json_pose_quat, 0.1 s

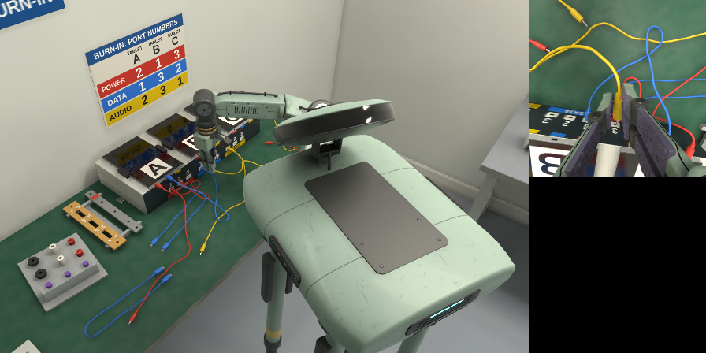R 636 108 146, -1 -1 -100, -57 82 0, 11. Base. Camera -450 467 1125, 66 -34 -67, -45 -89 1
{"arm": {"position": [0.636, 0.108, 0.146], "rotation": [0.005, 0.300, -0.954, 0.002], "gripper": 0.011}, "base": [0.000, 0.000, 0.000]}

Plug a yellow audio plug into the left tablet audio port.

{"arm": {"position": [0.643, 0.154, 0.141], "rotation": [0.002, 0.233, -0.972, -0.001], "gripper": 0.000}}
